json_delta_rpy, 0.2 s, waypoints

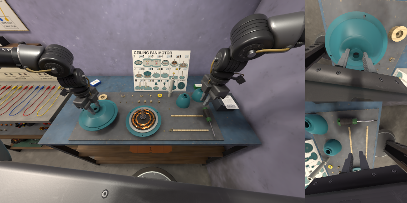R 471 -212 210, 1 0 -100, -96 -27 -1, 19. L 424 356 130, 0 0 -100, 100 -9 0, 39. Base. Head 6 50. Camera 126 9 588, 64 6 -77, 10 -100 0

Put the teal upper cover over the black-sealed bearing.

{"right": {"position": {"x": 0.0, "y": -0.8, "z": -0.3}, "rotation": {"roll": 0.0, "pitch": 0.2, "yaw": 0.3}}, "left": {"position": {"x": 43.4, "y": -37.7, "z": 31.6}, "rotation": {"roll": 0.1, "pitch": 0.2, "yaw": 1.4}, "grip": 0.00}, "base": {"forward": -0.1, "left": 0.0, "turn_left": 0.0}}
